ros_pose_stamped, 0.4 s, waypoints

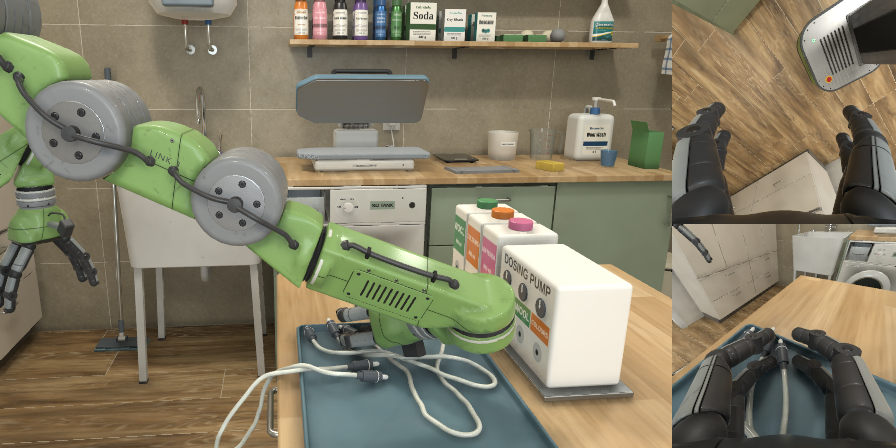R 306 -594 32, 70 61 -39, 66 -75 0, 18, tips 18 -18 146, 18 17 146, -18 17 147, -18 -17 146. L 385 -57 35, 0 0 -100, -86 52 0, 126, tips 18 74 147, 18 -74 147, -18 -74 147, -18 74 147. Base. Camera -502 -624 400, 96 7 -26, 8 -100 1
right_pose: {position: {x: 0.3060, y: -0.5936, z: 0.0321}, orientation: {x: -0.780, y: -0.292, z: -0.518, w: 0.194}}
right_gripper: {position: 0.0182}
right_thumb: {thumb_x: 0.0184, thumb_y: -0.0176, thumb_z: 0.1465}
right_index: {index_x: 0.0184, index_y: 0.0166, index_z: 0.1463}
right_middle: {middle_x: -0.0184, middle_y: 0.0170, middle_z: 0.1466}
right_ring: {ring_x: -0.0184, ring_y: -0.0171, ring_z: 0.1464}
left_pose: {position: {x: 0.3852, y: -0.0569, z: 0.0354}, orientation: {x: 0.492, y: -0.870, z: 0.000, w: 0.001}}
left_gripper: {position: 0.1261}
left_thumb: {thumb_x: 0.0184, thumb_y: 0.0740, thumb_z: 0.1466}
left_index: {index_x: 0.0184, index_y: -0.0741, index_z: 0.1465}
left_middle: {middle_x: -0.0184, middle_y: -0.0741, middle_z: 0.1465}
left_ring: {ring_x: -0.0184, ring_y: 0.0741, ring_z: 0.1465}
base: {forward: 0.0000, left: 0.0000, turn_left: 0.000}

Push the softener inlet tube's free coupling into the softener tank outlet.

right_pose: {position: {x: 0.3056, y: -0.5907, z: 0.0303}, orientation: {x: -0.778, y: -0.315, z: -0.503, w: 0.203}}
right_gripper: {position: 0.0103}
right_thumb: {thumb_x: 0.0184, thumb_y: -0.0127, thumb_z: 0.1464}
right_index: {index_x: 0.0184, index_y: 0.0129, index_z: 0.1463}
right_middle: {middle_x: -0.0184, middle_y: 0.0129, middle_z: 0.1467}
right_ring: {ring_x: -0.0184, ring_y: -0.0114, ring_z: 0.1465}
left_pose: {position: {x: 0.3855, y: -0.0572, z: 0.0352}, orientation: {x: 0.492, y: -0.870, z: 0.000, w: 0.001}}
